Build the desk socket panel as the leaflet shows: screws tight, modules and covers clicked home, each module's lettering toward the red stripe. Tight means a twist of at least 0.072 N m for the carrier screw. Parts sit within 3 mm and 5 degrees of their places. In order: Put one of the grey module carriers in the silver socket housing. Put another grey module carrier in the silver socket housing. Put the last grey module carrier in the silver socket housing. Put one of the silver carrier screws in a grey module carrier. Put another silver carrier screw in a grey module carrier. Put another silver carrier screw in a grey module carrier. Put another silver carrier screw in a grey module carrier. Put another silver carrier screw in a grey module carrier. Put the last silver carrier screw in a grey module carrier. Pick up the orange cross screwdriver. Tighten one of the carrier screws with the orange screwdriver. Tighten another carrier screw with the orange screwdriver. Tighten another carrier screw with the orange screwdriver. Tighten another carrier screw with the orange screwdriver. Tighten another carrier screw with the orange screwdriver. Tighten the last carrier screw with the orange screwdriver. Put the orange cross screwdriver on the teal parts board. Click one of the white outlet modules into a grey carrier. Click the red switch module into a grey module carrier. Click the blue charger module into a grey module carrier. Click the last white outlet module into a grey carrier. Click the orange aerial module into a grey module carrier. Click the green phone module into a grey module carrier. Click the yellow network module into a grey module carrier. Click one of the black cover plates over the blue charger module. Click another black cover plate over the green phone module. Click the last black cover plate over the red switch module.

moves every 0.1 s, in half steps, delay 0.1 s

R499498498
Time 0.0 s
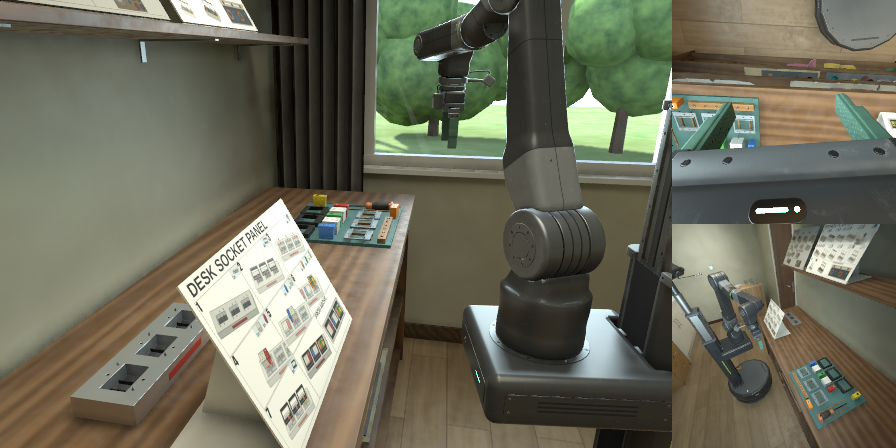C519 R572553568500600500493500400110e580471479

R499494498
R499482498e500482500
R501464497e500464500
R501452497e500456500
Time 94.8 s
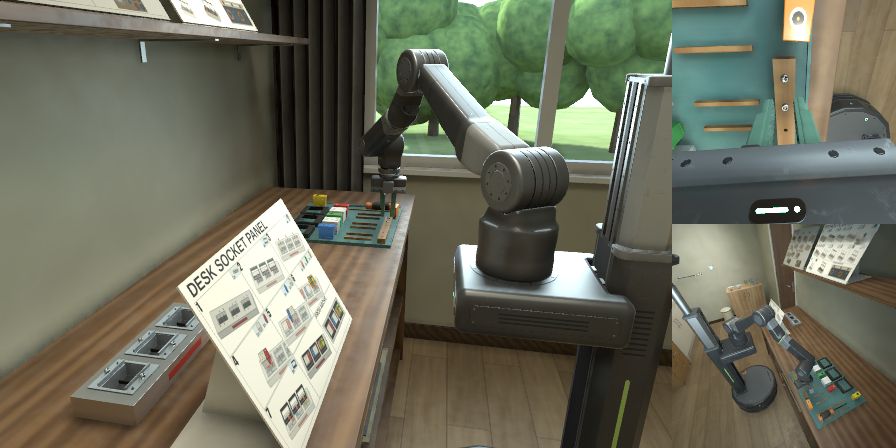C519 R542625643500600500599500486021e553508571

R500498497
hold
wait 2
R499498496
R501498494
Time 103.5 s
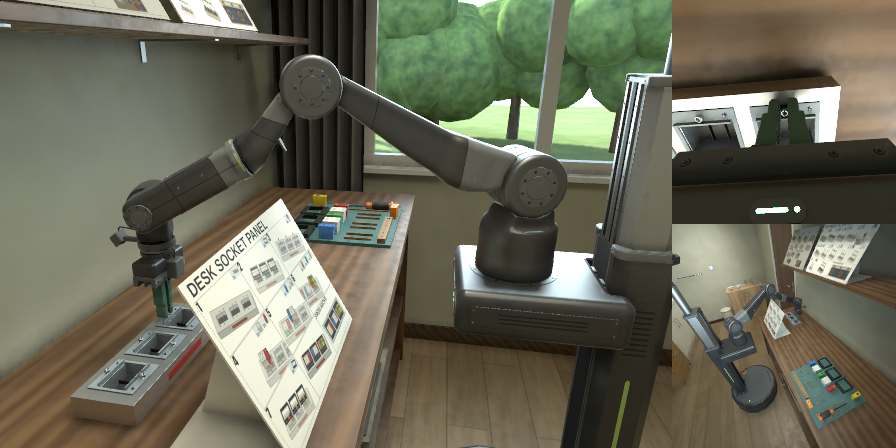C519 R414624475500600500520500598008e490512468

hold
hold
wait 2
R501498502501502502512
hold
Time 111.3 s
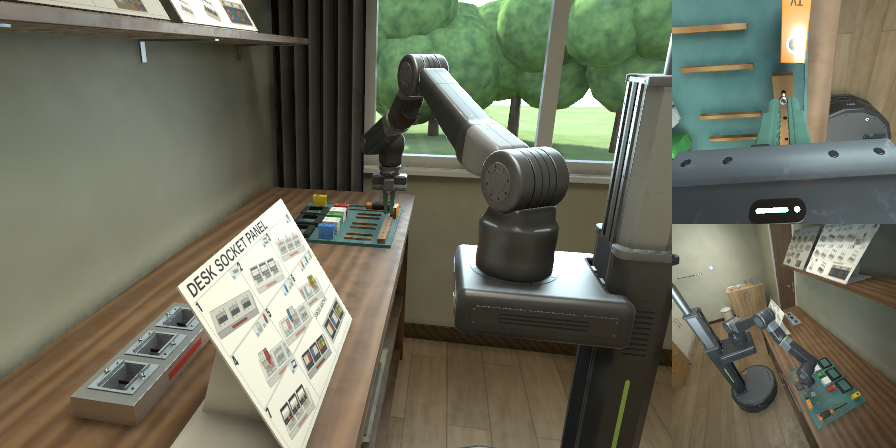C519 R544622647500600500599500483008e554510572

R444454417500480500500
R428474396499474498500
R425490391499472498500
R424498390500472500500
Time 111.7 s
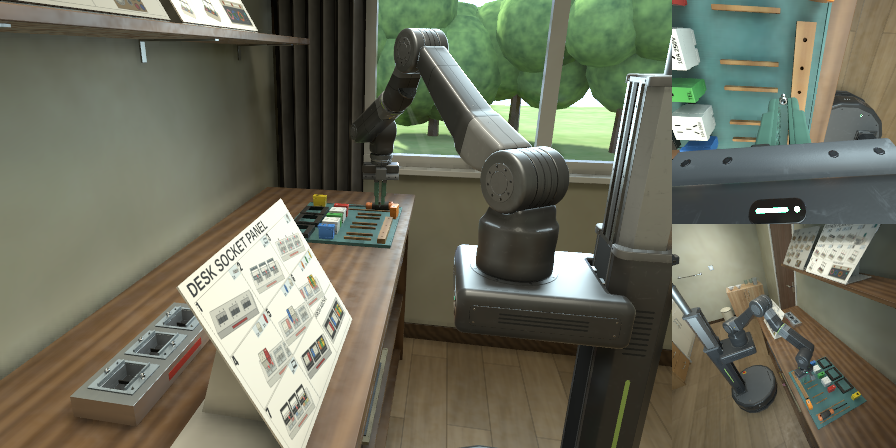C519 R533612632500600500600500496008e549496561

R424496390498472501500
R424496390498470501500
R424498390500470500500
R425498389500472500500
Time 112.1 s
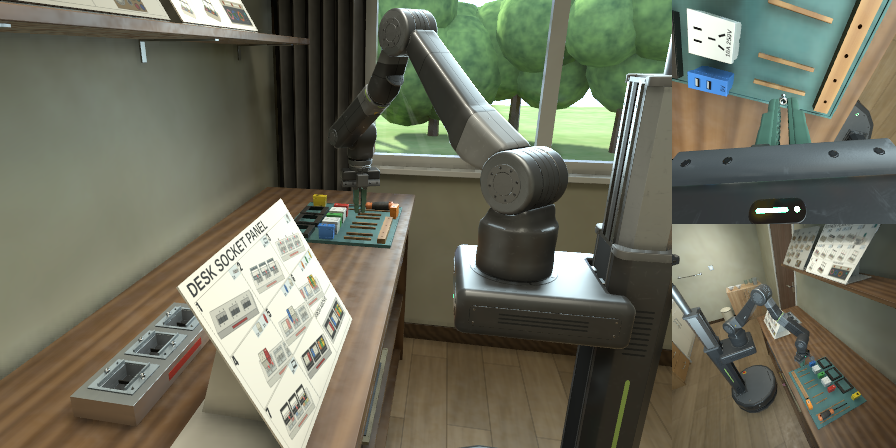C519 R516612608500600500598500518008e540487548

R426498390498472501500
R426496390498472501500
R425498389500472500500
R425498389500472500500
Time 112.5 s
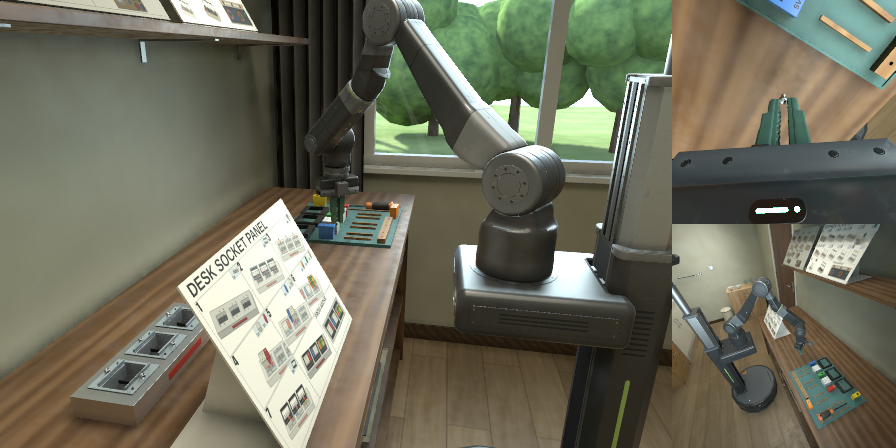C519 R499612584500600500592500539008e530482533

R425496389498472501500
R430496388498472501500
R430498388498472501500
R428498386500472500500
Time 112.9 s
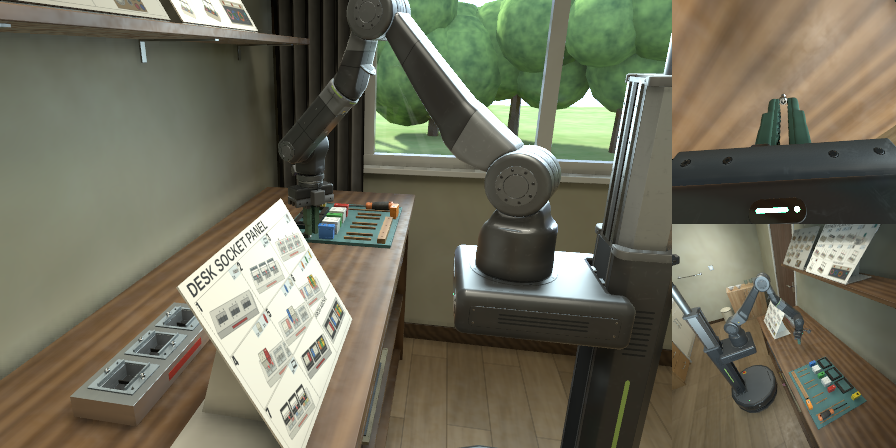C519 R482612560500600500581500558008e522480518

R428498386500472500500
R431498387498472501500
R433498385498472501500
R434498384498472501500
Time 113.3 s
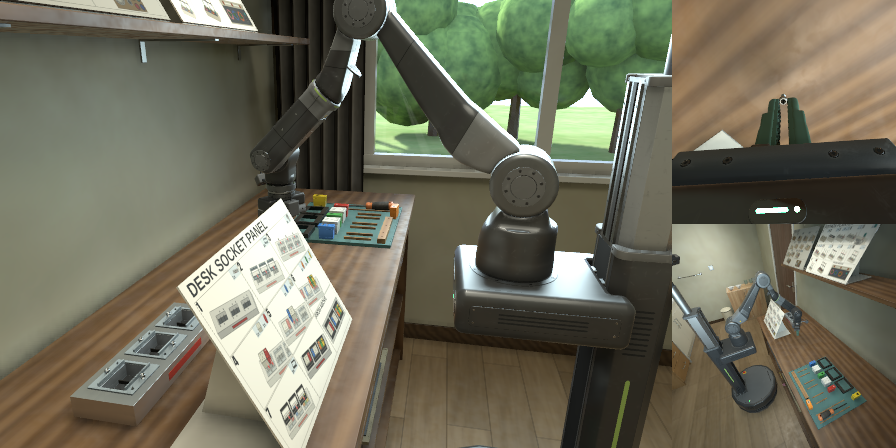C519 R466611535501600500567499574008e514480503

R436500383498472501500
R439500383500472500500
R442500381500472500500
R443502380498472501500
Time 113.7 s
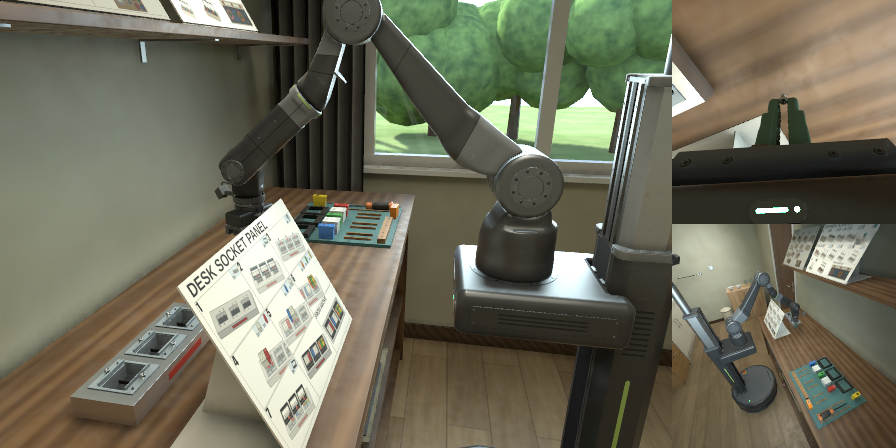C519 R452612509501600500549499587008e509483487

R445502381498472501500
R448504386498472501500
R454508397498472501500
R466516423500480500500
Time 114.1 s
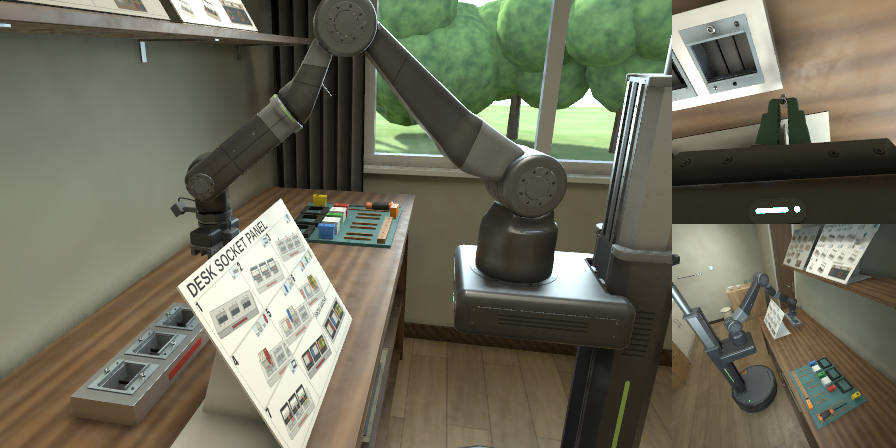C519 R439612483500600500529500596008e504488472

R478524451
R491524479498498501500
R499518496
R503508500
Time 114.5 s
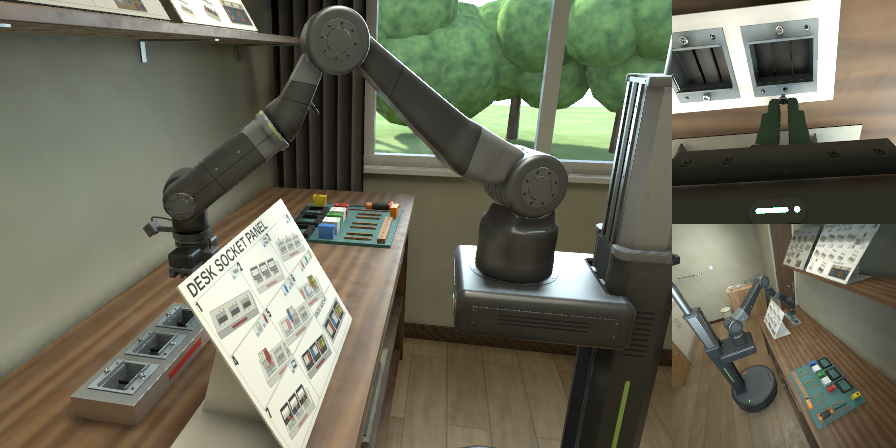C519 R434617471501600501520499598008e501494465

hold
R501498502
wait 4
R502498503
hold
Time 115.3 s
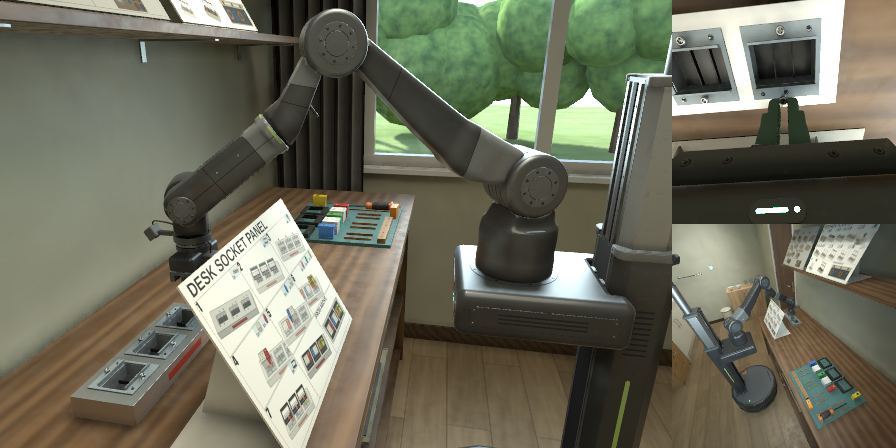C519 R434619471500600500520500598008e500495465

hold
hold
R502506503
R504514505
R502514503
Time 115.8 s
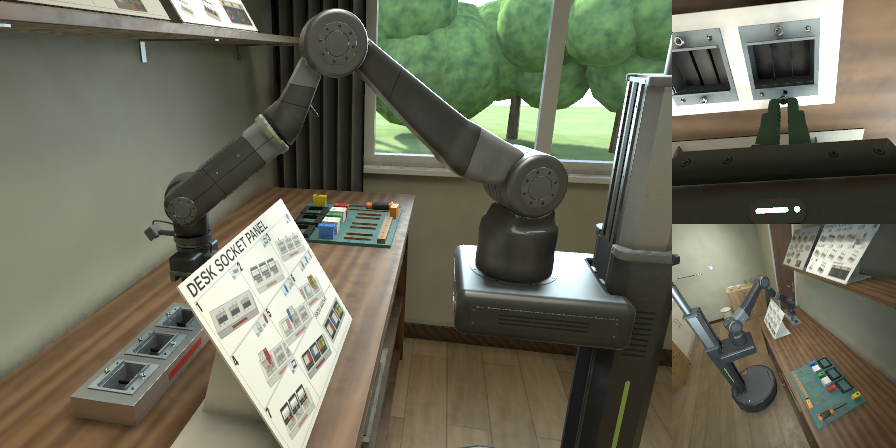C519 R434620471500600500520500598008e499496465

R503508500
hold
R503502500
hold
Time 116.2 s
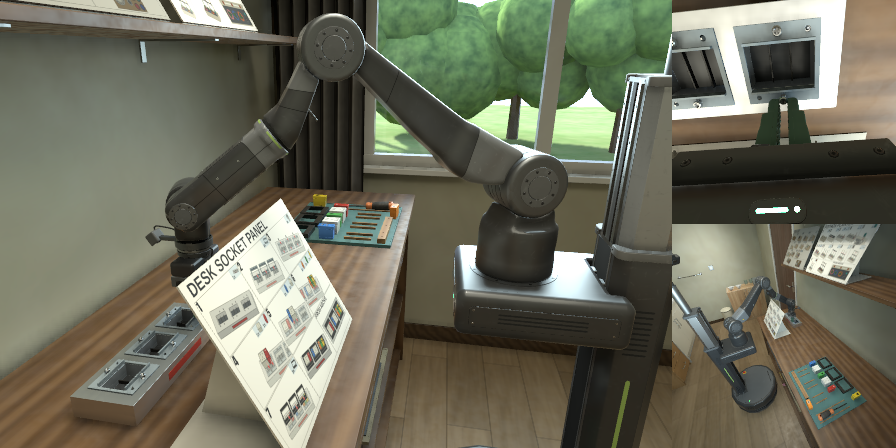C519 R434622471500600500520500598008e499497465

R501502502
hold
R503502500
R503504500
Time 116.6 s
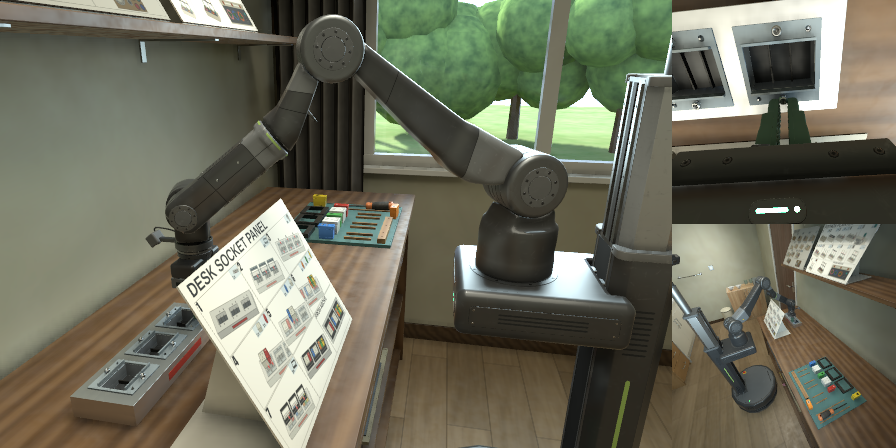C519 R434622471500600500520500598008e499497465

R501506502
hold
hold
R501500502500500500512
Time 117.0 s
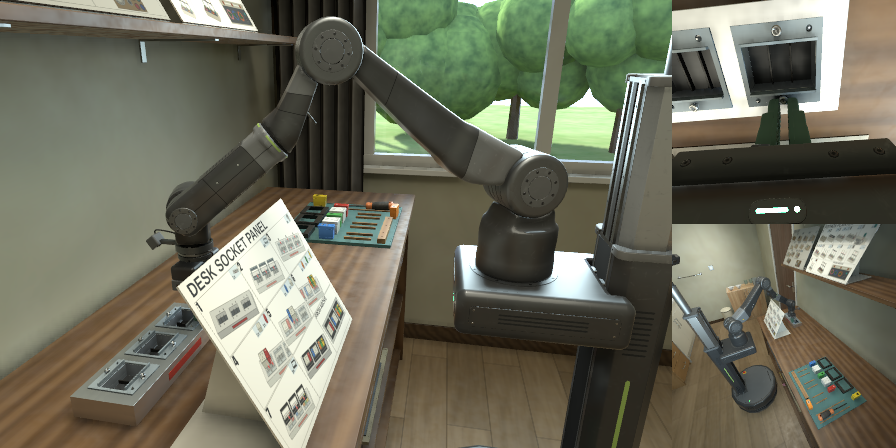C519 R434623471500600500520500598008e498498465

hold
hold
hold
hold
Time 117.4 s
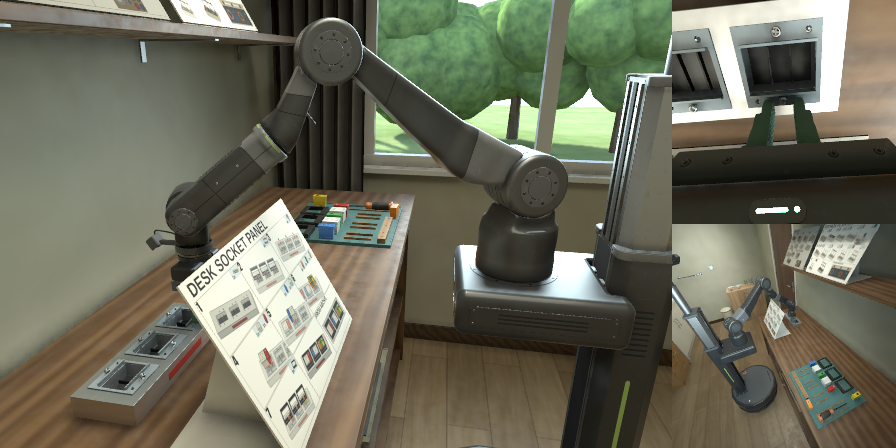C519 R434624471500600500520500598020e498498465

hold
R502476499500500500528
R500458500
R503468500
R504490502
